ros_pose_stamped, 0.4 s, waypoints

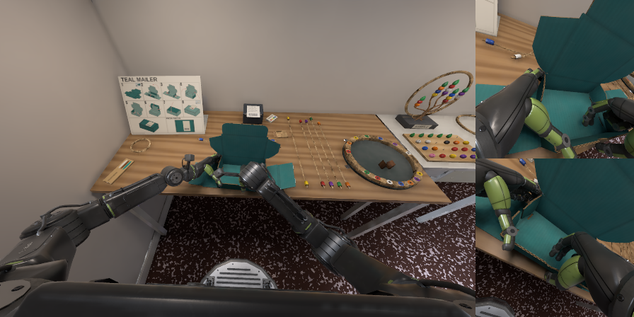R 437 -8 840, -8 6 -99, 100 -4 -8, 32, tips 15 22 124, 24 69 125, 4 69 125, -10 40 62, -22 40 55. L 503 74 845, -4 -87 -50, -99 -1 11, 96, tips 20 38 105, 21 -129 108, 4 -130 108, -13 -131 104, -31 -125 83. Base. Head 2 50. Camera 97 3 1416, 64 2 -77, 4 -100 0
right_pose: {position: {x: 0.4375, y: -0.0084, z: 0.8397}, orientation: {x: -0.719, y: -0.693, z: 0.008, w: 0.050}}
right_gripper: {position: 0.0320}
right_thumb: {thumb_x: 0.0150, thumb_y: 0.0222, thumb_z: 0.1242}
right_index: {index_x: 0.0237, index_y: 0.0693, index_z: 0.1253}
right_middle: {middle_x: 0.0036, middle_y: 0.0692, middle_z: 0.1252}
right_ring: {ring_x: -0.0098, ring_y: 0.0404, ring_z: 0.0618}
right_little: {little_x: -0.0217, little_y: 0.0399, little_z: 0.0554}
left_pose: {position: {x: 0.5031, y: 0.0745, z: 0.8446}, orientation: {x: 0.635, y: -0.587, z: 0.322, w: 0.386}}
left_gripper: {position: 0.0960}
left_thumb: {thumb_x: 0.0199, thumb_y: 0.0377, thumb_z: 0.1048}
left_index: {index_x: 0.0210, index_y: -0.1287, index_z: 0.1076}
left_middle: {middle_x: 0.0037, middle_y: -0.1302, middle_z: 0.1081}
left_ring: {ring_x: -0.0127, ring_y: -0.1308, ring_z: 0.1044}
left_little: {little_x: -0.0307, little_y: -0.1252, little_z: 0.0832}
base: {forward: 0.0000, left: 0.0000, turn_left: 0.000}
head: {pan: 0.036, tilt: 0.874}

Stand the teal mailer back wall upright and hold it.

right_pose: {position: {x: 0.4377, y: -0.0087, z: 0.8713}, orientation: {x: -0.719, y: -0.693, z: 0.009, w: 0.050}}
right_gripper: {position: 0.0314}
right_thumb: {thumb_x: 0.0150, thumb_y: 0.0230, thumb_z: 0.1241}
right_index: {index_x: 0.0237, index_y: 0.0700, index_z: 0.1256}
right_middle: {middle_x: 0.0059, middle_y: 0.0693, middle_z: 0.1250}
right_ring: {ring_x: -0.0098, ring_y: 0.0404, ring_z: 0.0649}
right_little: {little_x: -0.0214, little_y: 0.0387, little_z: 0.0593}
left_pose: {position: {x: 0.5006, y: 0.0748, z: 0.8363}, orientation: {x: 0.629, y: -0.595, z: 0.328, w: 0.378}}
left_thumb: {thumb_x: 0.0077, thumb_y: 0.0306, thumb_z: 0.1100}
left_index: {index_x: 0.0211, index_y: -0.1287, index_z: 0.1084}
left_middle: {middle_x: 0.0037, middle_y: -0.1262, middle_z: 0.1121}
left_ring: {ring_x: -0.0127, ring_y: -0.1268, ring_z: 0.1084}
left_little: {little_x: -0.0297, little_y: -0.1222, little_z: 0.0872}
base: {forward: 0.0002, left: 0.0001, turn_left: 0.000}
